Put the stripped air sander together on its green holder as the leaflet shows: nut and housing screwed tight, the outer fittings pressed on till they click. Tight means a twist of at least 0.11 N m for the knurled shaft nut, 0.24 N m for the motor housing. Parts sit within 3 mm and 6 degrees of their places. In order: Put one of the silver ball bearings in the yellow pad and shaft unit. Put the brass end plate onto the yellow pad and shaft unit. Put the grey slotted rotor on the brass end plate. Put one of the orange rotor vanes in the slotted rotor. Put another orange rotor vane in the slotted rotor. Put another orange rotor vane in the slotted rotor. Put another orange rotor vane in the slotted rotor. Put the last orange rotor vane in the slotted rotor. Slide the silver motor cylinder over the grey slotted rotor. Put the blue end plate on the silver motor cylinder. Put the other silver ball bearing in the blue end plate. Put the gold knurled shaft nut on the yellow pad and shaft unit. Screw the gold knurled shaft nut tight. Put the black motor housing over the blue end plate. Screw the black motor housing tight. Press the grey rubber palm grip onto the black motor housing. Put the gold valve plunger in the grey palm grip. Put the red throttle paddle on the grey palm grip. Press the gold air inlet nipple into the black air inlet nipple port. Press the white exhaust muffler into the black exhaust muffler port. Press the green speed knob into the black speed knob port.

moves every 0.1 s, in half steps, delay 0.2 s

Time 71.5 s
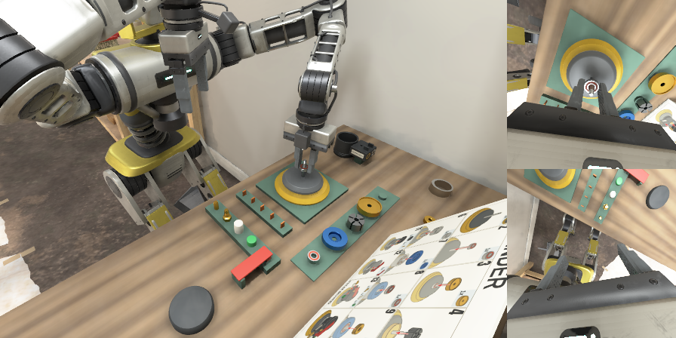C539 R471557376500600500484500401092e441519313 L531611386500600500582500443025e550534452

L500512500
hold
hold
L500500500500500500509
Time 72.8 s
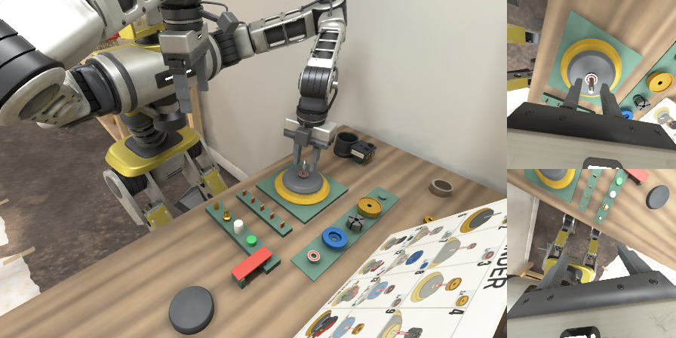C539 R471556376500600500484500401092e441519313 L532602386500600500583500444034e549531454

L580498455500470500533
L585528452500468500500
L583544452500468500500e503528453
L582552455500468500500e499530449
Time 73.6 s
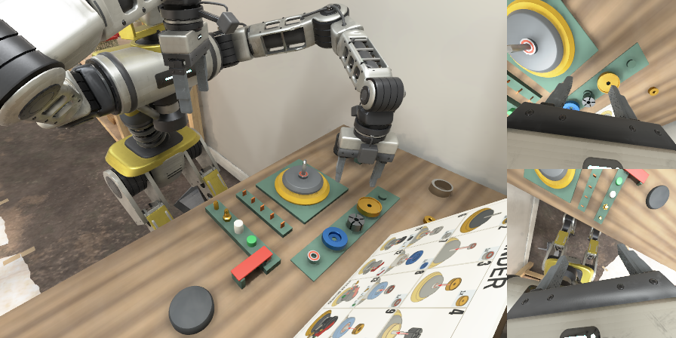C539 R471556376500600500484500401092e441519313 L563609368499600500599501483067e549539437

L528520484499488498500
hold
L501502497
hold
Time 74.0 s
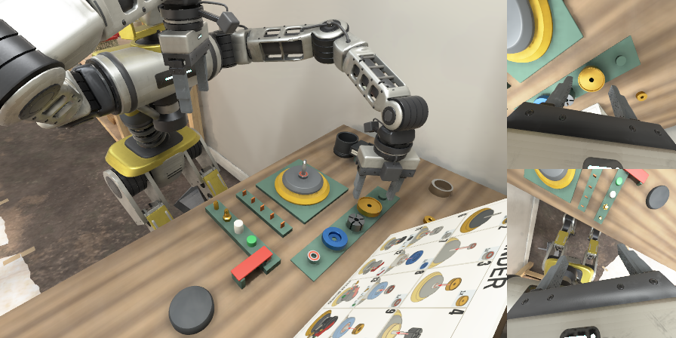C539 R471556376500600500484500401092e441519313 L570614364500600500600500493067e548543431

hold
L500520500
L500538500
L499542498
L499534498e498512494
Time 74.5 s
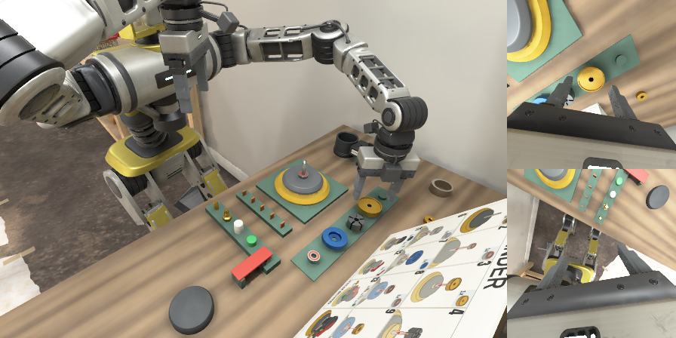C539 R471556376500600500484500401092e441519313 L570615364500600500600500493067e548544431

L500520500
L502508499500500500486
L500502500
hold
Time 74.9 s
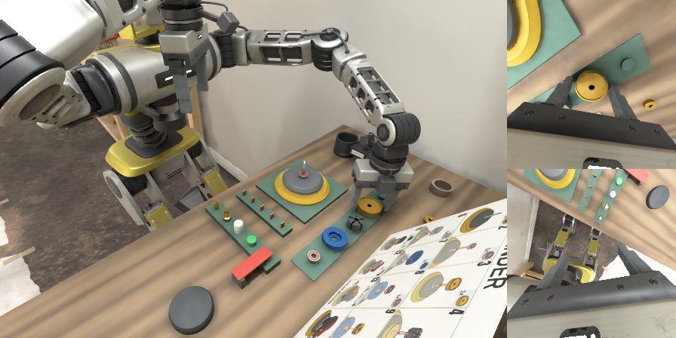C539 R471556376500600500484500401092e441519313 L570623364500600500600500493064e547548430

hold
L500498500500500500496
L493478505500504500500
L482454510500510500500
L459442523500526500500
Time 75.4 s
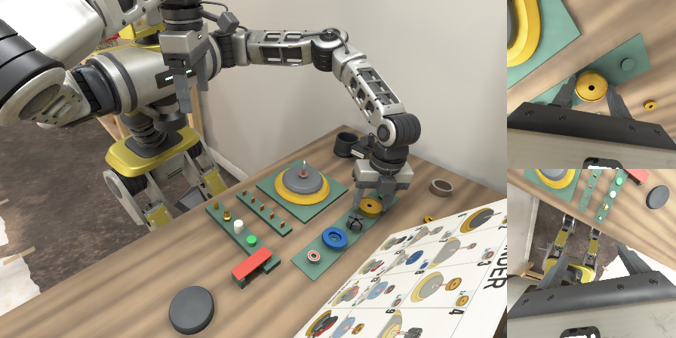C539 R471556376500600500484500401092e440519313 L569622364500600500600500492056e548547431

L438444536500540500500e509452552
L428444542500546500500e506452555
L424444543501546502500e504460554
L422446544501546502500e501464551
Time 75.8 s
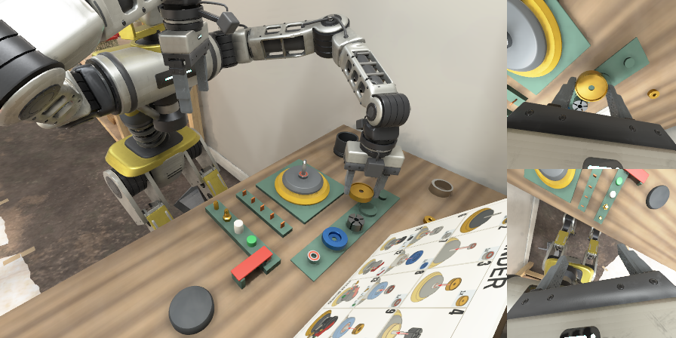C539 R471556376500600500484500401092e441519313 L560611370501600500596499471056e549537441

L422448544501546502500e497464546
L423462546503546501500
L424480543503542501500
L438496534501534502500
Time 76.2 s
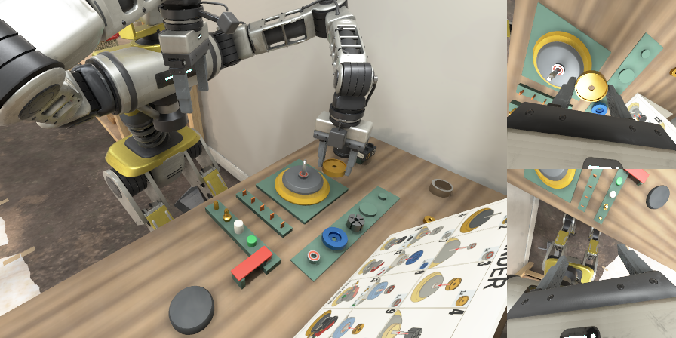C539 R471557376500600500484500401092e441519313 L545601378500600499583499444056e549531449

L458504525501524502500
L479504512
L492502503500504500500
hold
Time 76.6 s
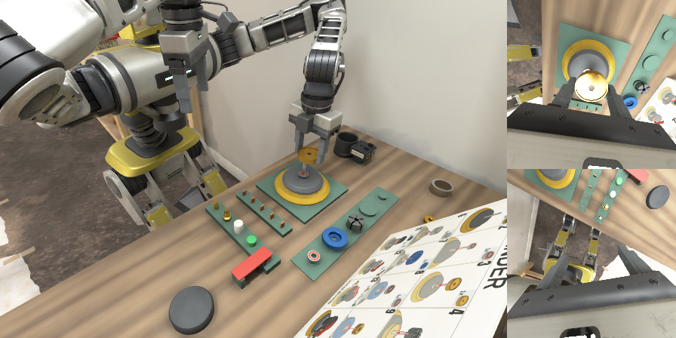C539 R471556376500600500484500401092e440519313 L532599385500600500566500425056e549530454

L500500500500500500500
L500502500
L500512500
L500524500
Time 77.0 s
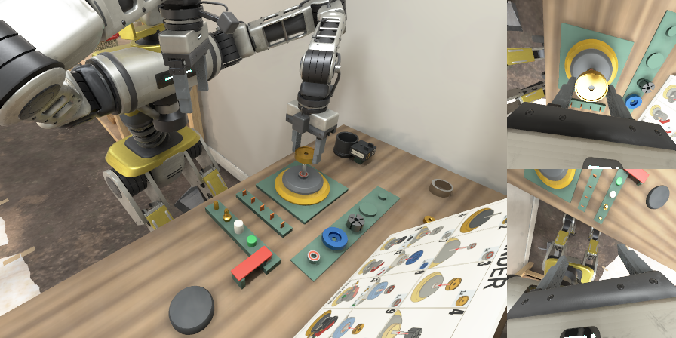C539 R471556376500600500484500401092e440519313 L531599386500600500565500424056e549530454

L500536500
L500542500e504512492
L500546500e503514490
L500546500e503516490
